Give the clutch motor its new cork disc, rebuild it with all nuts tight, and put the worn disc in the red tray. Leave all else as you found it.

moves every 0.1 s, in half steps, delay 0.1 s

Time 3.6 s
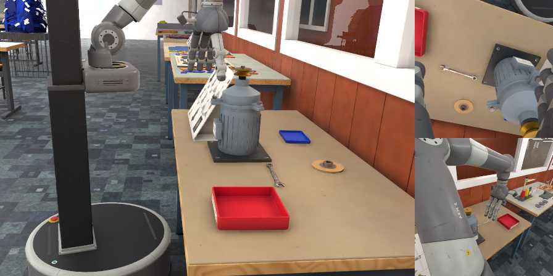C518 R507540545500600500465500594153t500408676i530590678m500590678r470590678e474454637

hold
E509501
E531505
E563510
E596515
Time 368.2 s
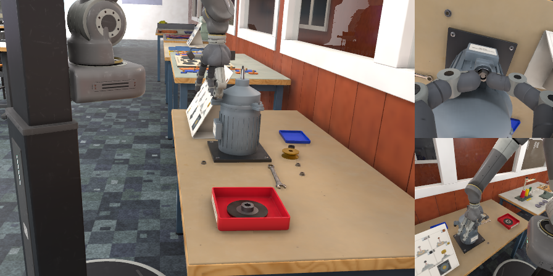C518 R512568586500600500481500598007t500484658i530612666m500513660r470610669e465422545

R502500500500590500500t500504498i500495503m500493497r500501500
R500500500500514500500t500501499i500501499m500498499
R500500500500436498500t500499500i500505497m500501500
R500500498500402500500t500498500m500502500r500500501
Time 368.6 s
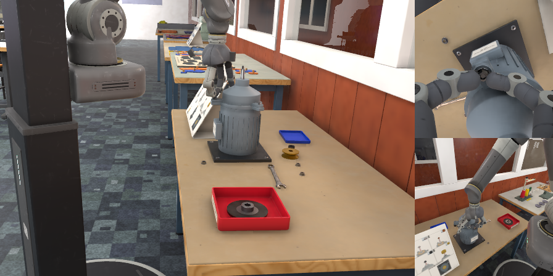C518 R512568586500600500532500595006t500483658i530605670m500513661r470608670e463422548

R498500498500394500500t500501499i500517488m500498499r500516488
R500500500500392500500t500504498i500512491m500494497r500513489
R498500500500408500500t500506498i500502499m500491496r500508494
R500500500500484500500t500506497i500492506m500491495r500495503
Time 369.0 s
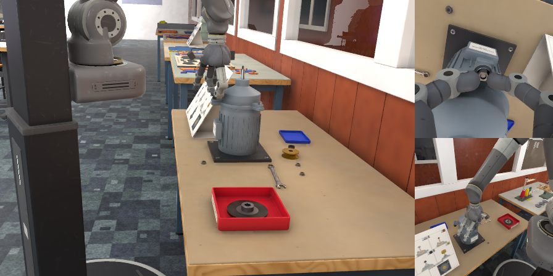C518 R512568586500600500455500589007t500483658i530619661m500514660r470618663e467422543

R500500500500566500500i500492506r500492506
R500502502500602500500i500492505r500492506e482500524
R502502500500608500500i500492505r500492505
R502502500500606500500i500492505r500492505
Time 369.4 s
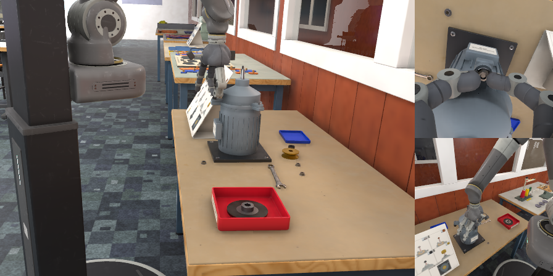C518 R512568586500600500471500596007t500484658i530613666m500513660r470614666e465422545

R500500500500588500500t500504498i500495503m500493497r500495503
R500500500500514500500t500501499i500501499m500498499r500502499
R500502500500438500500t500499500i500505497m500501500r500506497
R500500500500402500500t500498500m500502500
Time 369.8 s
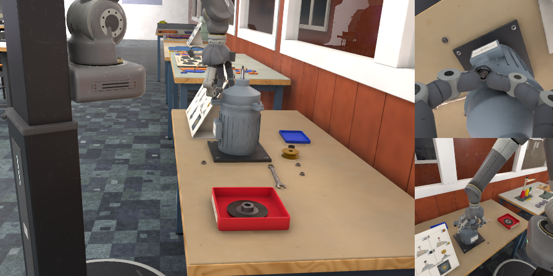C518 R512568586500600500532500595006t500484658i530605671m500513660r470607670e463422548

R500500500500394500500t500501500i500517488m500498500r500515488
R500500500500398500500t500503499i500513491m500495498r500510491
R500500498500410500500t500505498i500503498m500492496r500504496
R500500498500446500500t500506497i500492506m500491495r500497503
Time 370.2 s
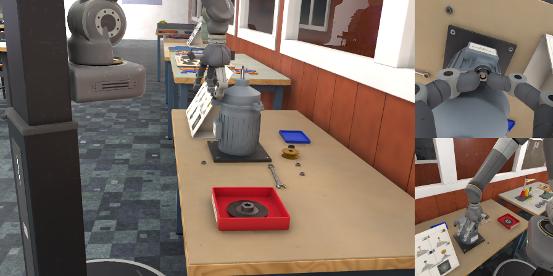C518 R512568586500600500457500590007t500483658i530620661m500513660r470618663e467422544

Ri500492506r500495504
Ri500492506r500495503
R500500500i500492505r500495504
R500500500500508500500i500492505r500495503
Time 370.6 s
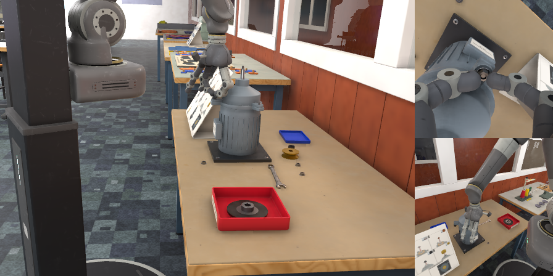C518 R512568586500600500436500577006t500484658i530613667m500513660r470613667e468422542

R500500500500540500500i500492505r500493504
R500500500500576500500i500492505r500495503e484500519
R500500500500596500500i500493504r500494503
R500500500502604500500i500496502r500494503
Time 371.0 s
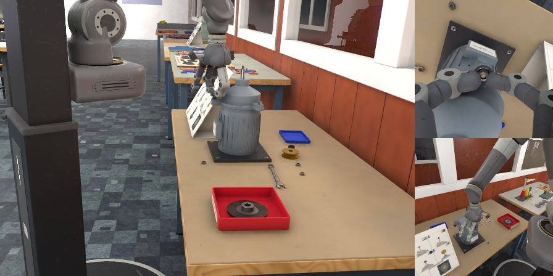C518 R512568586500600500454500589006t500484658i530604672m500513660r470606671e466422544

R500500500502604500500
R500500500500588500500t500504498m500494497
R500500500500516500500t500501499m500498499r500501499
R500500500500438500500t500499500i500501500m500501500r500502499
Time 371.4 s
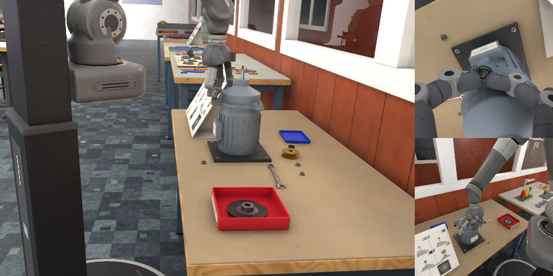C518 R512568586500600500530500595006t500484658i530599675m500513660r470600674e463422548

R502500498500402500500t500498500m500502500
R500500500500394500500t500501499i500525482m500498499r500523484
R498500500500394500500t500504499i500522485m500495498r500519487
R500500500500408500500t500506497i500511492m500492496r500509494
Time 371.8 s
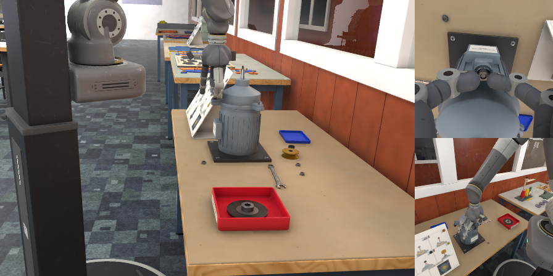C518 R512568586500600500485500599008t500483658i530601674m500514660r470603672e466422544

R500500500500484500500i500493504m500491496r500492506
R500500500500566500500i500492506r500492506
R500500500500600500500i500492505r500492505e480500524
R500500500500606500500i500492505r500492505
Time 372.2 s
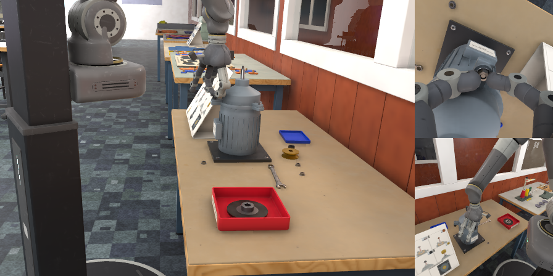C518 R512568586500600500461500592006t500484658i530612667m500513660r470613667e467422544

R500500500500606500500i500492505r500492505
R500500500500590500500t500504498i500495503m500494497r500495503
R500500500500516500500t500501499i500502499m500498499r500501499
R498500500500436500500t500499500i500505497m500501500r500504497
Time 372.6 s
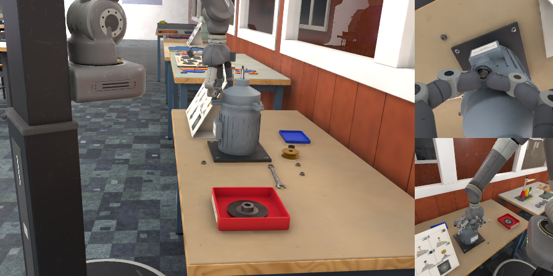C518 R512568586500600500537500593006t500484658i530604672m500513660r470604672e463422548

R500500500500402500500t500498500m500502500r500505497
R500500498500394500500t500501499i500518487m500498499r500519487
R500500500500394500500t500504498i500514490m500495497r500514490
R500500500500408500500t500506497i500504497m500492496r500503498
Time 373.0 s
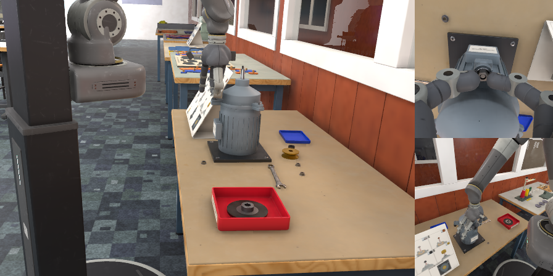C518 R512568586500600500485500599008t500483658i530609669m500514660r470609669e466422545

R500500500500484500500t500506497i500493505m500491496
R500500500500566500500r500494505
R500500500500602500500i500492506r500497502
R500500500500606500500i500492505r500498502
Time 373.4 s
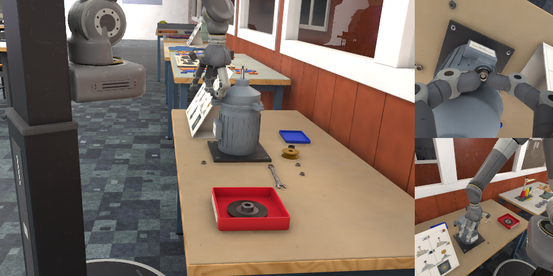C518 R512568586500600500461500592007t500483658i530614665m500513660r470612668e467422544

R500500500500606500500i500492505r500497502e480502524
R500500500500590500500t500504498i500495503m500493497
R500500500500514500500t500501499i500502499m500498499r500499500
R500500500500436500500t500499500i500505497m500501500r500502499
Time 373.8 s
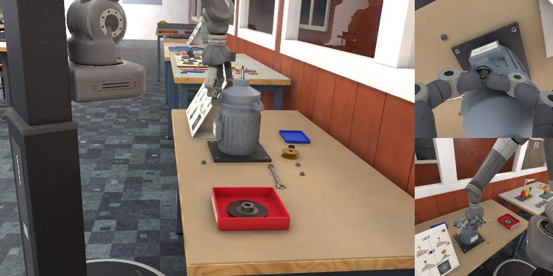C518 R512568586500600500530500595006t500483658i530606670m500513660r470609670e463422548

R500502498500402500500t500498500i500505497m500503500r500503498
R500500498500394500500t500501499i500516487m500498499r500519485
R500500500500394500500t500504499i500512491m500494498r500516487
R500500500500408500500t500505498i500504497m500493497r500510492
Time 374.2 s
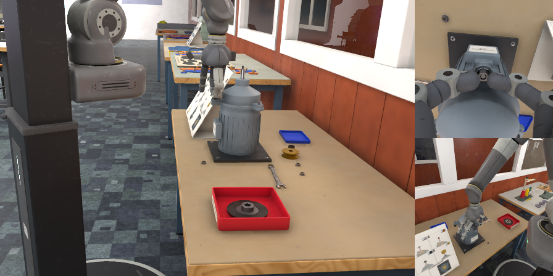C518 R512568586500600500474500597009t500482658i530613667m500514660r470610669e466422545

R500500500500484500500t500505498i500493505m500492497r500500499
R500500500500566500500i500492506m500492496r500497502
R500500500500602500500t500505497i500492506m500491495r500496503
R500500500500606500500i500492505r500497502e480502524
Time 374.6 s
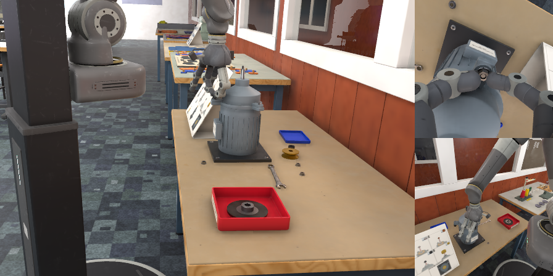C518 R512568586500600500461500592006t500484658i530614665m500513661r470613667e467422544

R500500500500604500500i500492505r500499501
R500500500500590500500t500504498i500495503m500493497
R500500500500516500500t500501499i500502499m500498499
R498500500500436500500t500499500i500505497m500501500
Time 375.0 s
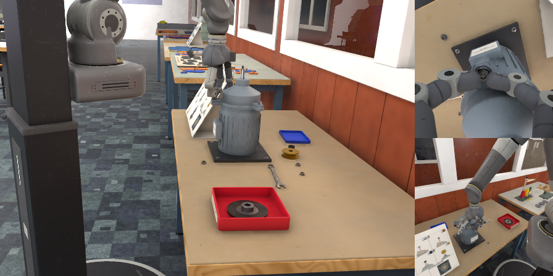C518 R512568586500600500537500593006t500484658i530606670m500513660r470608670e463422548

R500500500500402500500t500498500i500505497m500503500
R500500498500394500500t500501499i500516488m500498499r500515488
R500500498500394500500t500504498i500512491m500494497r500514489
R500500500500408500500t500506497i500502499m500491496r500508493
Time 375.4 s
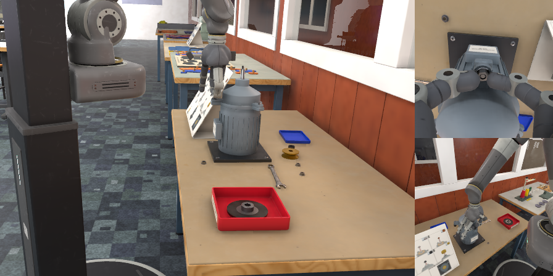C518 R512568586500600500485500599008t500483658i530611668m500514660r470609670e466422545

R500500500500484500500t500506497i500492506m500490495r500497502
R500500500500566500500i500492506r500492506
R500500500500602500500i500492506r500492506
R500500500500606500500i500492505r500492505e480502524
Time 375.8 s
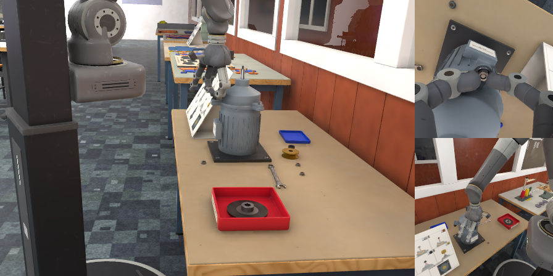C518 R512568586501600500461500592007t500484658i530614666m500513660r470616664e467422544

R500502500500604500500i500492505r500492505
R500500500500590500500t500504498i500495503m500493497r500495503
R500500500500516500500t500501499i500502499m500498499r500502499
R500500500500436500500t500499500i500506497m500501500r500505497
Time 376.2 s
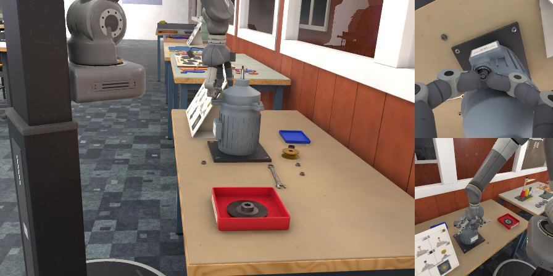C518 R512568586500600500537500593007t500484658i530606671m500513660r470607670e463422548

R500500500500400500500t500498500m500502500
R500500500500394500500t500501500i500516488m500498499r500515488
R498500500500394500500t500503499i500511491m500495498r500511491
R498500500500408500500t500505498i500505496m500492496r500502499
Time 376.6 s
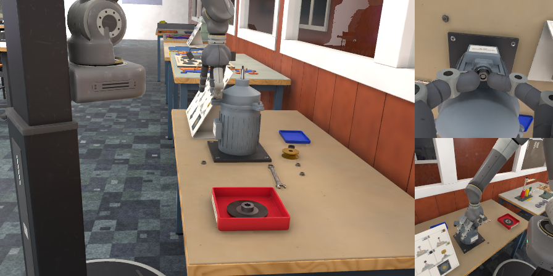C518 R512568586500600500485500599008t500483658i530612668m500514660r470612667e466422545

R500500500500484500500t500506497i500496503m500491496r500492506
R502500500500566500500i500493505r500492506
R502500500500602500500i500493505r500492506
R502500500500606500500i500496503r500492505e480500524
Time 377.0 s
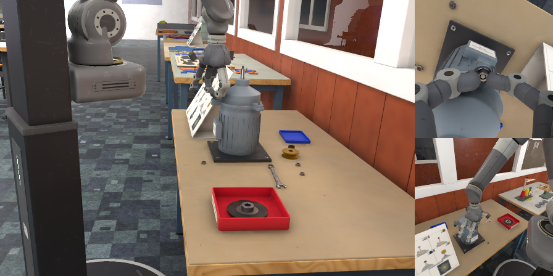C518 R512568586500600500452500588007t500483658i530615665m500513660r470615665e467422544

R502500498502604500500r500492505
R502500498500590500500t500504498i500501499m500494497r500495503
R500500498500516500500t500501499m500498499r500503499
R500502500500436500500t500499500m500501500
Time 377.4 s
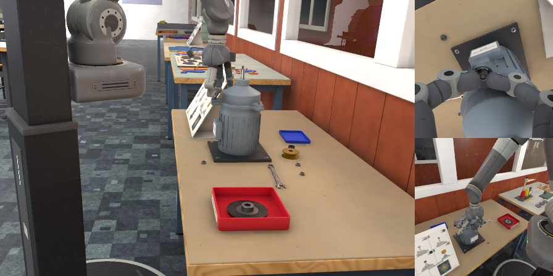C518 R512568586500600500537500593006t500484658i530608670m500513661r470606671e463422548

R500500500500402500500t500498500m500502500r500504497
R498500500500396500500t500501499i500515489m500498499r500515488
R498500500500398500500t500503498i500514489m500495497r500513489
R500500500500410500500t500505497i500505496m500492496r500509493
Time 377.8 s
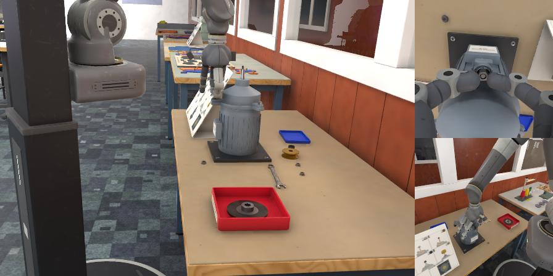C518 R512568586500600500485500599008t500483658i530608670m500514660r470609670e466422545

R500500500500446500500t500506497i500495504m500491495r500497502
R500500500500482500500i500492506m500491496r500492506
Ri500492506r500492506
Ri500492505r500492506
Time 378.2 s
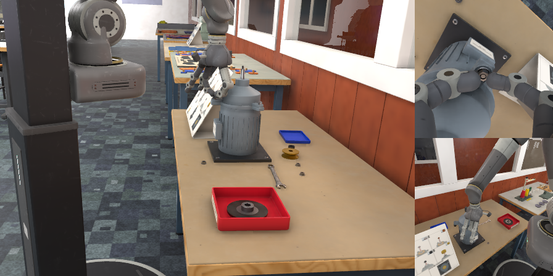C518 R512569586500600500436500577006t500484658i530614666m500513660r470616664e468422542

R500500500500508500500i500492505r500492505
R500500500500540500500i500493504r500492505
R500500500500576500500i500493504r500493504
R500500500500596500500i500494503r500493504
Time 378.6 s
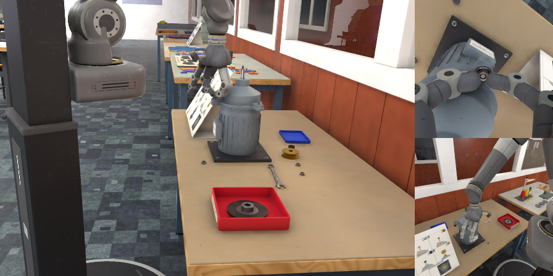C518 R512568586500600500447500585006t500483658i530605671m500513660r470607670e467422543

R500500500500604500500
R500500498500604500500i500496502r500495503e480502524
R500500500500590500500t500504498m500493497r500497501
R500500500500516500500t500501499i500501500m500498499r500501499
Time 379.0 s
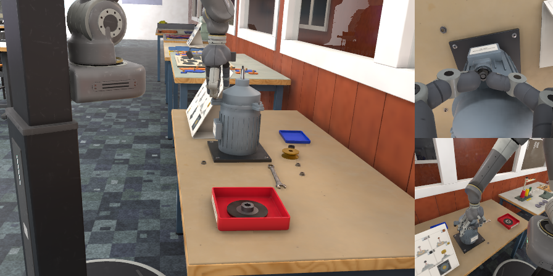C518 R512568586500600500522500598006t500484658i530599674m500513660r470600674e464422547

R500500498500438500500t500499500i500502499m500501500r500501500
R502502496500402500500t500498500m500503500
R500500498500394500500t500501499i500525483m500498499r500524483
R498500500500392500500t500504498i500522485m500494497r500519486
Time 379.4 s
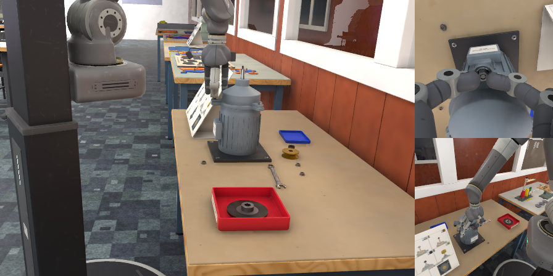C518 R512569586501600500495500600008t500483658i530600674m500514661r470602673e465422546

R500500500500406500500i500512492m500493497r500510492
R500500500500484500500t500505498i500496503m500493497r500496503
R500500500500566500500i500492506m500492496r500492506
R500500500500602500500t500505498i500492506m500491496r500492505
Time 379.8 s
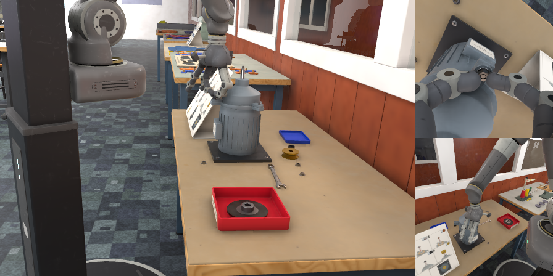C518 R512569586500600500445500584007t500484658i530617663m500513660r470617663e467422543

R500500500500608500500i500492505r500492505
R500500500500606500500i500492505r500492505
R500502500500588500500t500504498i500495503m500493497r500495503e484502523
R500502500500514500500t500501499i500502499m500498499r500501500
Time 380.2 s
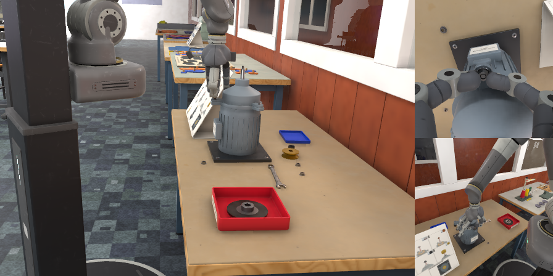C518 R512568586501600500522500598006t500484658i530607670m500513661r470607669e464422547

R498500500500436500500t500499500i500505497m500501500r500504497
R500500500500402500500t500498500m500502500r500504497
R500500500500394500500t500501500i500516487m500498499r500517487
R500500500500392500500t500503498i500512491m500494497r500514491
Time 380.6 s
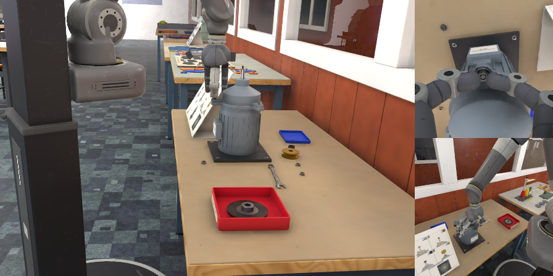C518 R512569586500600500495500600007t500483658i530610669m500514661r470608669e465422546

R500500500500408500500t500505498i500503498m500492497r500504498
R500500498500484500500i500492506m500492496r500493505
R500500498500566500500t500506497i500492506m500492496r500492506
R502500500500602500500i500492506m500491495r500492506
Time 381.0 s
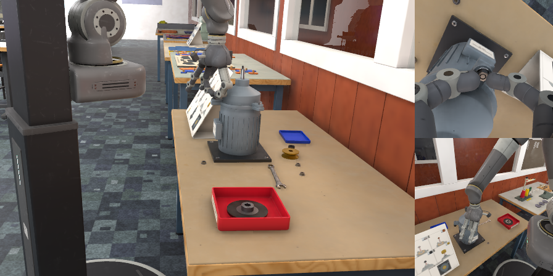C518 R512569586500600500445500584007t500483658i530617663m500513661r470617663e468422543

R502500500500608500500i500492505r500492505
R500500498500606500500i500492505r500492505e480502524
R500500498500590500500t500504498i500495503m500493497r500495503
R500500500500516500500t500501499i500502499m500498499r500502499
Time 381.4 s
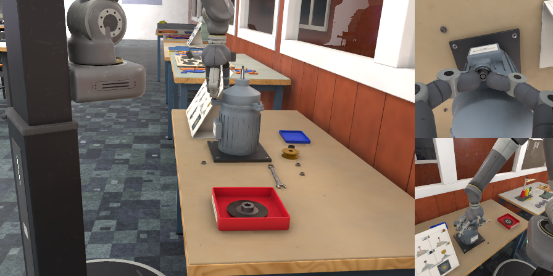C518 R512569586500600500521500598007t500483658i530607670m500513661r470607670e464422548

R500500500500436500500t500499500i500506497m500501500r500504498
R500500498500402500500t500498500m500502500r500505497
R498500500500394500500t500501499i500516488m500498499r500516488
R498500500500392500500t500503498i500511491m500494497r500512491
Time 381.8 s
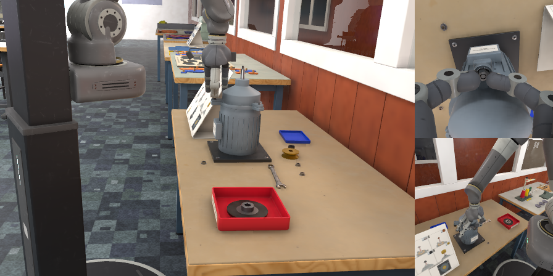C518 R512569586500600500495500600008t500483658i530611668m500514661r470610668e465422546

R500500500500406500500t500505498i500506495m500493497r500503497
R500500500500484500500i500498501m500493497r500496503
R500500500500566500500t500505498i500495504m500492496r500492506
R500500500500602500500i500495504m500491496r500492506
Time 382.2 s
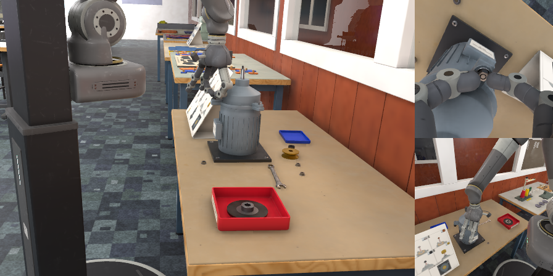C518 R512569586500600500440500580007t500483658i530618663m500513660r470619662e468422543

R500502500502608500500t500505497i500497502m500491495r500492505
R500502500502606500500i500497502r500492505e480502524
R500500500500590500500t500504498m500493497r500495503
R500500500500514500500t500501499i500501500m500498499r500502499
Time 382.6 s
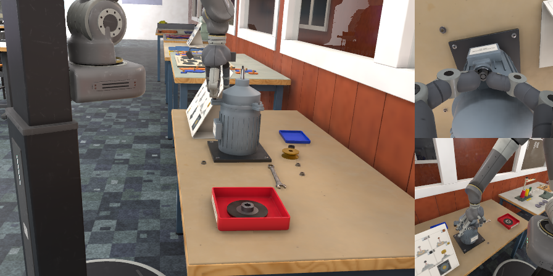C518 R512569586500600501522499598007t500483658i530610669m500513661r470608669e464422547

R500500500500436500500t500499500i500502499m500501500r500505497
R500500498500402500500t500498500m500502500
R498500500500394500500t500501500i500513489m500498499r500515488
R500500500500392500500t500503499i500512490m500494498r500511491
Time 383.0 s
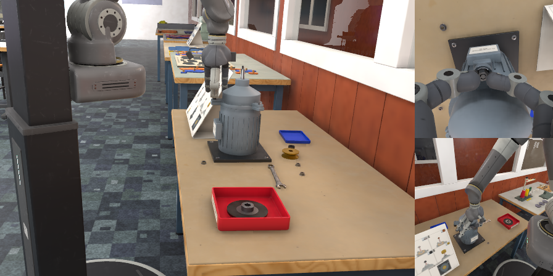C518 R512569586500600500495500600008t500483658i530611668m500514661r470611668e465422546

R500500500500408500500t500505498i500506495m500493497r500503498
R500500500500486500500i500494505m500492496r500493505
R500500498500566500500t500505497i500492506
R500500500500600500500i500492506m500491495r500492506
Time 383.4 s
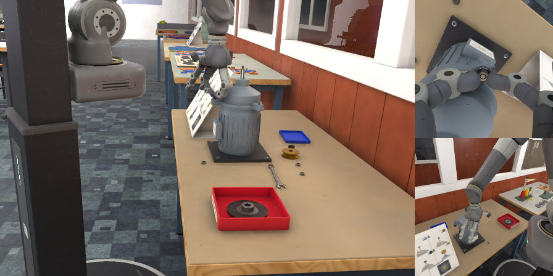C518 R512569586500600500446500584007t500483658i530620661m500513661r470618662e468422543

R500500500500606500500i500492505r500492505
R500500498500606500500i500492505r500492505
R500500498500590500500t500504498i500495503m500493497r500495503
R500500500500516500500t500501499i500501499m500498499r500502499
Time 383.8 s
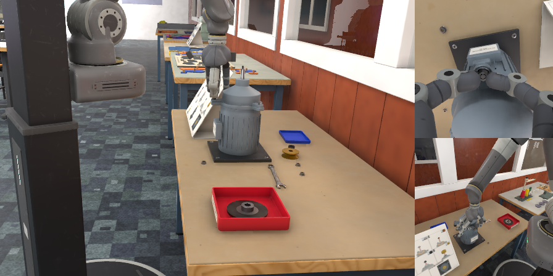C518 R512569586500600500511500599006t500483658i530611668m500513661r470609669e464422547

R498500500500438500500t500499500i500505497m500501500r500506497
R500500498500402500500t500498500m500502500r500505497e511500487
R500500498500394500500t500501500i500515489m500498499r500515488
R498500500500392500500t500503498i500510492m500494497r500511492
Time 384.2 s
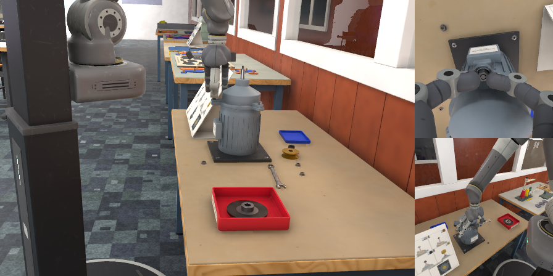C518 R512569586500600500496500600008t500483658i530612667m500514661r470611668e465422546

R500500500500406500500t500505498i500502498m500493497r500503498
R502500500500484500500i500495503m500493497r500493505
R502500500500566500500i500492506m500492496r500492506
R500500500500602500500t500505498i500492506m500491496r500492506
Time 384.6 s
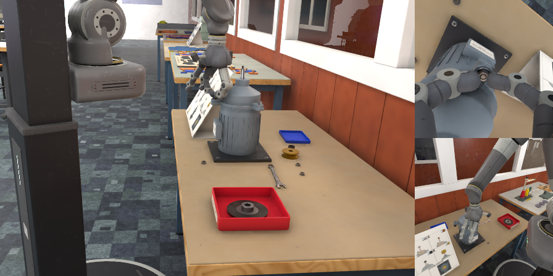C518 R512569586500600500445500584007t500484658i530618663m500513660r470618663e467422543

R500500500500608500500i500492505m500491495r500492505
R500502500500606500500t500505497i500492505r500492505
R500502500500588500500t500504498i500495503m500493497r500495503
R500500500500514500500t500501499i500502499m500498499r500502499
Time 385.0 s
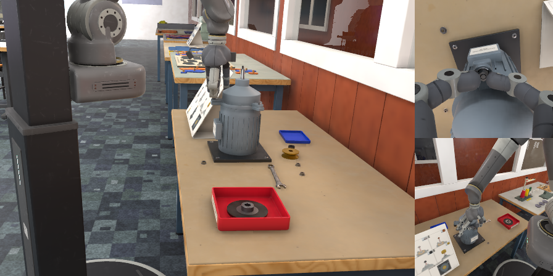C518 R512569586500600500522500598006t500484658i530608669m500513661r470608669e464422547

R500500500500436500500t500499500i500505497m500501500
R500500498500402500500t500498500m500502500r500505497
R500500500500396500500t500501499i500516488m500498499r500516488
R498500500500398500500t500503498i500512492m500494497r500512491
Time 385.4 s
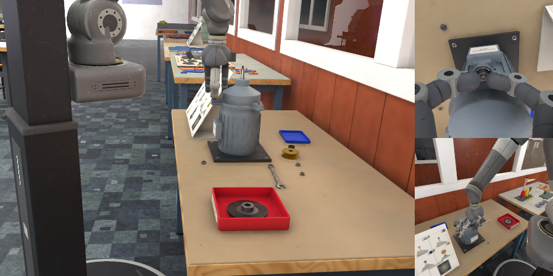C518 R512569586500600500505500600007t500483658i530610668m500513661r470609669e465422546

R500500500500410500500t500505498i500503498m500493497r500503498
R500500500500446500500i500493505m500493497r500494504
Rt500505498m500492496r500492506
R500500500i500496503m500491496r500492506
